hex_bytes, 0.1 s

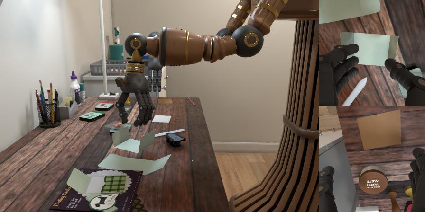R -21 295 1477, 0 100 0, -7 0 -100, 126, tips 0 -75 145, 23 74 147, 0 74 147, -23 74 147. L -87 285 883, -7 98 -20, -86 4 51, 43, tips 0 31 145, 23 -30 147, 0 -30 147, -23 -30 147. Camera 372, 0 26 96, 100 1 0

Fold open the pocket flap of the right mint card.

8008028008008007FF0008008008008008008008008008008008008007E17F68968008007FFA7C800800800800800800800800800800800800
